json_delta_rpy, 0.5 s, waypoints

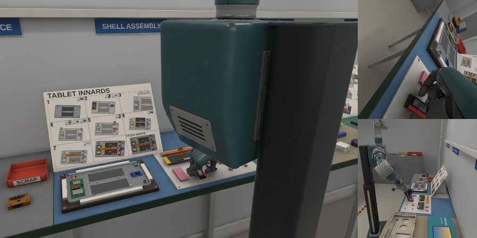R 334 -197 6, 33 -10 -94, 26 97 -1, 18, tips 17 24 106, 17 70 108, 6 44 74, -10 40 66, -21 39 59. Base. Camera -290 382 530, 74 -57 -35, -61 -79 0

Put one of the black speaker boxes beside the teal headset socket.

{"arm": {"position": {"x": 0.4, "y": 0.0, "z": 0.6}, "grip": 0.09, "thumb": {"thumb_x": 1.0, "thumb_y": 5.0, "thumb_z": 0.0}, "index": {"index_x": 1.0, "index_y": -7.5, "index_z": 0.1}, "middle": {"middle_x": 0.0, "middle_y": -0.1, "middle_z": -0.7}, "ring": {"ring_x": -0.1, "ring_y": 0.2, "ring_z": -0.4}, "little": {"little_x": 0.3, "little_y": 0.1, "little_z": 0.0}}}
